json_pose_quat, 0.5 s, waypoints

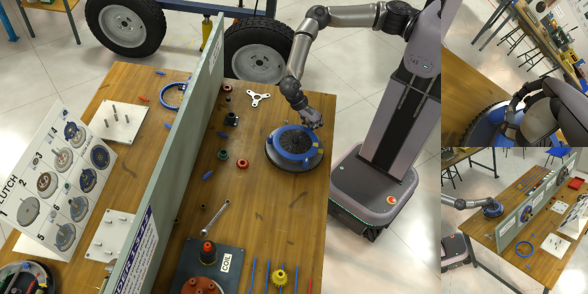R 474 -186 76, -2 5 -100, -25 97 6, 3, tips 15 27 90, 17 47 92, 5 38 53, -8 36 47. Base. Camera 1463 281 1244, -46 -43 -78, -69 73 0
{"arm": {"position": [0.474, -0.186, 0.076], "rotation": [0.009, 0.125, -0.992, -0.027], "gripper": 0.003, "thumb": [0.015, 0.027, 0.090], "index": [0.017, 0.047, 0.092], "middle": [0.005, 0.038, 0.053], "ring": [-0.008, 0.036, 0.047]}, "base": [0.000, 0.000, 0.000]}

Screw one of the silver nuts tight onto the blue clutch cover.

{"arm": {"position": [0.473, -0.187, 0.076], "rotation": [0.007, 0.334, -0.942, -0.023], "gripper": 0.011, "thumb": [0.015, 0.021, 0.090], "index": [0.017, 0.052, 0.091]}}
